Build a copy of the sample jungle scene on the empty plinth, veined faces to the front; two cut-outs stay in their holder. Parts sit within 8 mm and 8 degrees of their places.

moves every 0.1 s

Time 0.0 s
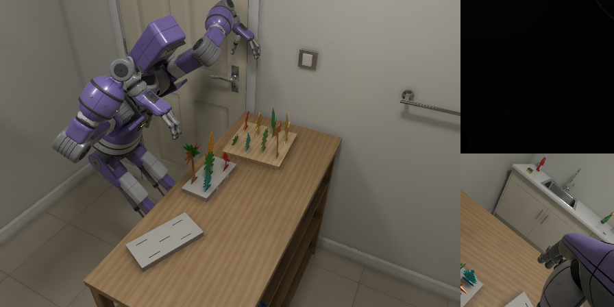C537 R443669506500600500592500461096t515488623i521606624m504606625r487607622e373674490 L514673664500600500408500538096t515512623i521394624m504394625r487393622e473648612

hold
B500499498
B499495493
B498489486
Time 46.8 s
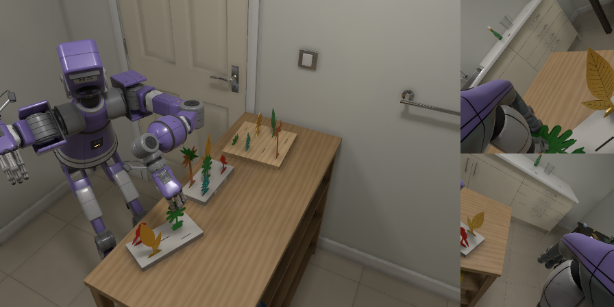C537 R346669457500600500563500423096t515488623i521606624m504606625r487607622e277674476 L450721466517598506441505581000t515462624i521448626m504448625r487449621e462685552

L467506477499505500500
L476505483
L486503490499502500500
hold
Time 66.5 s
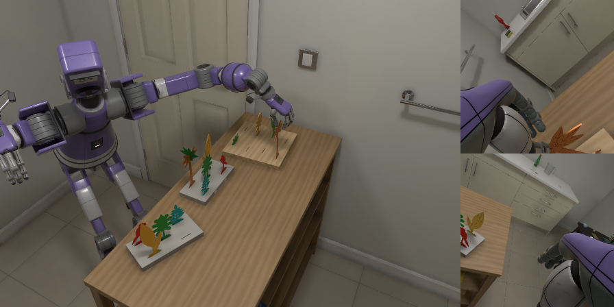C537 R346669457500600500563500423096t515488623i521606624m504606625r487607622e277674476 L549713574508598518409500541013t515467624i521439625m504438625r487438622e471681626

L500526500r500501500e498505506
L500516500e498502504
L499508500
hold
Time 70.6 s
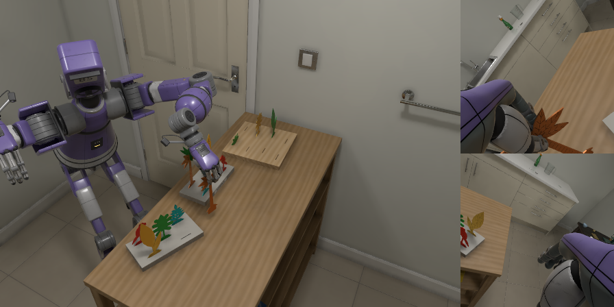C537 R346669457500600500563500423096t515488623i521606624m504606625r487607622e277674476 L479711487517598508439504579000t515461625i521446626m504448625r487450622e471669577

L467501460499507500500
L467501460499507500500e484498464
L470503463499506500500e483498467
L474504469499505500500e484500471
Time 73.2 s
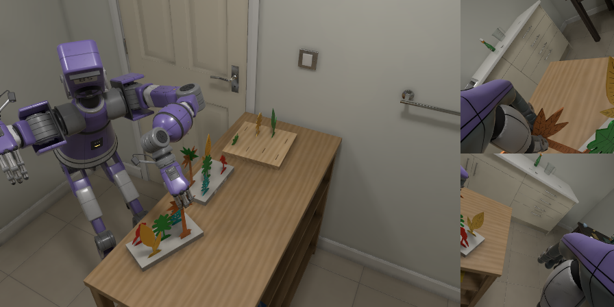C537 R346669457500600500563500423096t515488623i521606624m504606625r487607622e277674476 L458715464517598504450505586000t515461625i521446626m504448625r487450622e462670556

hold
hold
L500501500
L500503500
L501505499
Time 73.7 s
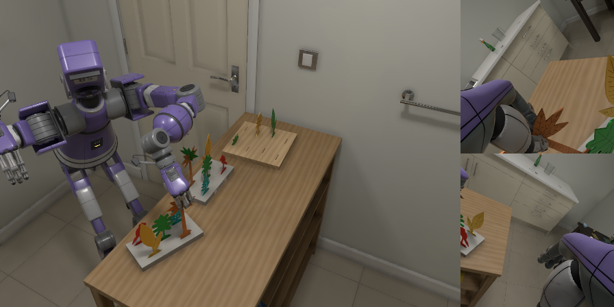C537 R346669457500600500563500423096t515488623i521606624m504606625r487607622e277674476 L458716464517598504450505586000t515461625i521446626m504448625r487450622e462670556

L501506499
L501505498
L501505498
L501504499
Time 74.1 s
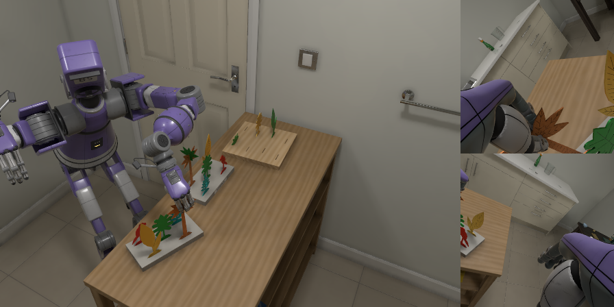C537 R346669457500600500563500423096t515488623i521606624m504606625r487607622e277674476 L459719464517598504450505586000t515461625i521446626m504448625r487450622e462672555

hold
L501500500
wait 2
Lt500497500i500501500m500501500
L500499500t500501500i500501500m500501500
Li500499500m500499500r500499500
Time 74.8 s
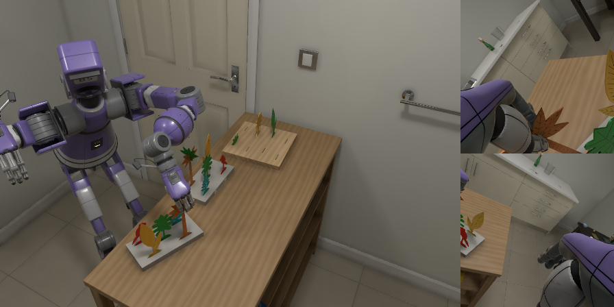C537 R346669457500600500563500423096t515488623i521606624m504606625r487607622e277674476 L459719464517598504450505586000t515461625i521446626m504448626r487450622e462672555

L500498500t500502500i500498500m500498500r500498500
L502492501t500502500i500497500m500497500r500497500
L505484503500499500500t500503500i500497500m500497500r500496500
L512475509500498500500t500507500i500492500m500491500r500492499
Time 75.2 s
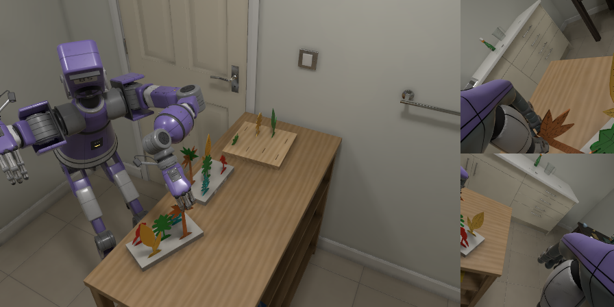C537 R346669457500600500563500423096t515488623i521606624m504606625r487607622e277674476 L460716464517598504450505586004t515464625i521444626m504446626r487448622e462670556

L518470516500497500500t500507500i500492500m500490500r501492499e504483515
L523475526501496499500t500505499m500493500r500490500
L525486535501495499500
L526498541501494500500
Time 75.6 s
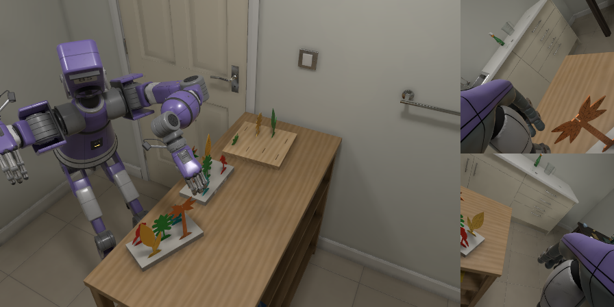C537 R345669457500600500563500423096t515488623i521606624m504606625r487607622e277674476 L470705475518598506444505583020t515471624i521436626m504436625r487436621e466666566

L524506544502494500500
L523511547502494499500e514503541
L520512547502494499500
L518512548502493500500
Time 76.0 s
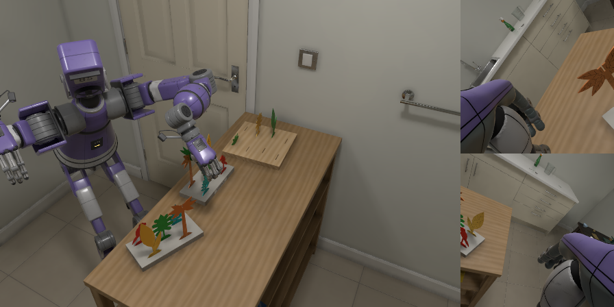C537 R346669457500600500563500423096t515488623i521606624m504606625r487607622e277674476 L479709495518598509437505578020t515471624i521435626m504436625r487435621e472668584

L518512549502493500500
L517512549502493499500
L515512550502493499500
L513512548502494500500e499510542
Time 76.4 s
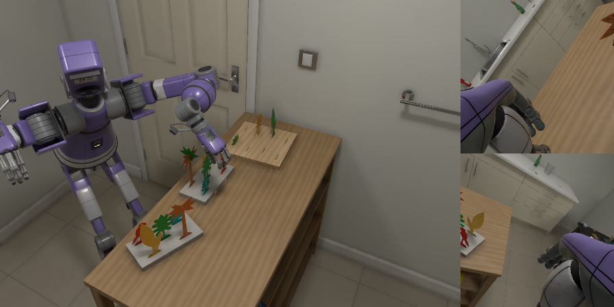C537 R346669457500600500563500423096t515488623i521606624m504606625r487607622e277674476 L487714518518597513429504571020t515471624i521435626m504436625r487435621e475673603

L513512550502494500500e496511543
L513512550502493500500e494515543
L512512550502493500500e491516542
L511512550502494500500
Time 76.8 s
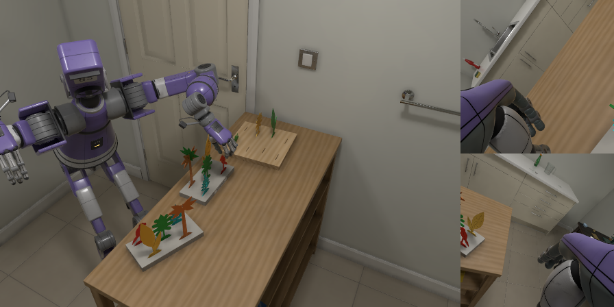C537 R346669457500600500563500423096t515488623i521606624m504606625r487607622e277674476 L492719540517597517423503563020t515471624i521435626m504436625r487435621e472679623

L511513550502494500500
L510514550502493500500
L510514549502493499500
L509514549502494499500
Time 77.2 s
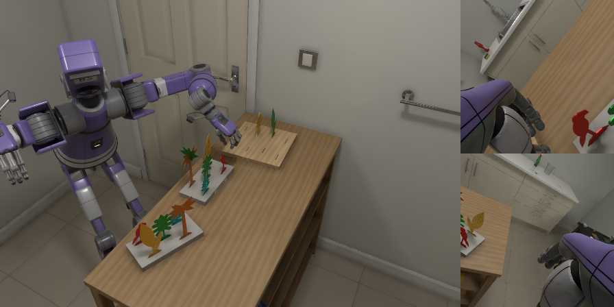C537 R346669457500600500563500423096t515488623i521606624m504606625r487607622e277674476 L497725562516597520417502555020t515471624i521435626m504436625r487435621e464688641

L509514550502494500500
L510514550502494500500e470521533
L510514550502493500500e469520530
L509514548502493500500e469519526
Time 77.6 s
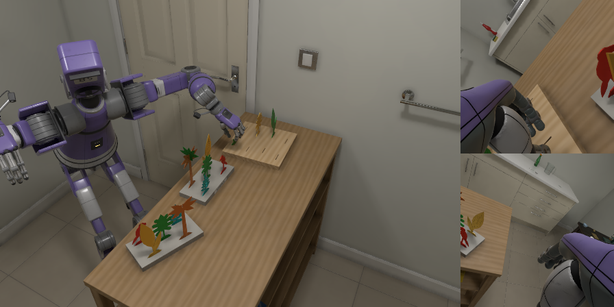C537 R346670457500600500563500423096t515488623i521606624m504606625r487607622e277674476 L501731584514596524412501547020t515471624i521435626m504436625r487435621e450697656

L508513544502494500500
L506509533501496500500
L504506522501497500500
L502503510
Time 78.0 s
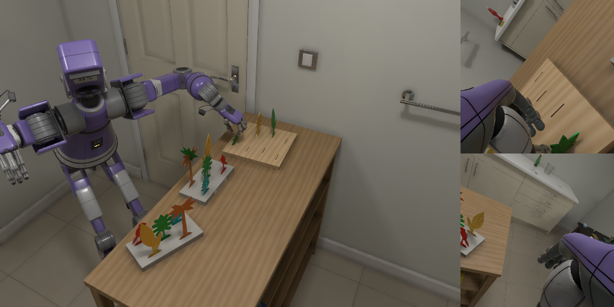C537 R346669457500600500563500423096t515488623i521606624m504606625r487607622e277674476 L503736600512596527409500541020t515471624i521435626m504436625r487435621e440702663

hold
hold
hold
L500505499
L500511500t500497500i500504500m500503500r500502500
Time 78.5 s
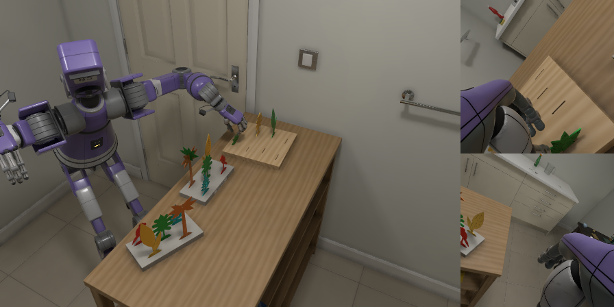C537 R346669457500600500563500423096t515488623i521606624m504606625r487607622e277674476 L503737600512595527409500541020t515471624i521435626m504436625r487435621e440702663

L500516500i500503499m500501499r500504500
L500519500t500496499i500504499m500502499
L500515500t500501500i500501500
L500508500t500497499i500503499m500501500e499503500
